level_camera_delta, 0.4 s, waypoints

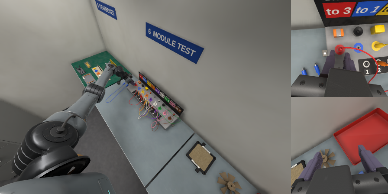R 501 578 -218, 71 67 20, 27 0 -96, 94. L -124 719 683, 44 87 21, 41 1 -91, 25. Base. Head 50 55. Camera 802, 0 82 58, 100 0 0

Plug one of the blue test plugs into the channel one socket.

R500500500 L470467489534540509500
